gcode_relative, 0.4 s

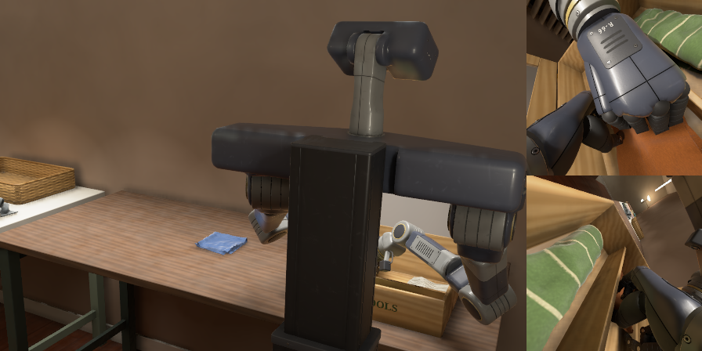R 513 143 847, 31 19 -93, -6 98 18, 13, tips 13 26 124, 15 65 126, 7 44 74, -10 40 66, -21 39 60. L 591 127 847, 12 16 -98, -2 99 16, 13, tips 15 -26 124, 15 -66 125, 6 -43 74, -10 -40 66, -22 -39 60. Base. Camera -928 -280 1538, 86 44 -25, 46 -89 2

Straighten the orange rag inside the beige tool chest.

T1 G91 G1 X0.4 Y3.8 Z-0.3 A2.7 B0.1 C1.0 S4.2
T1 M100 (thumb) 0.3 3.4 0.4
T1 M100 (index) 1.2 -8.0 0.2
T2 G91 G1 X0.0 Y1.5 Z0.3 A3.1 B0.2 C0.3 S5.6
T2 M100 (thumb) 0.2 -4.0 0.0
T2 M100 (index) 0.9 4.9 0.1
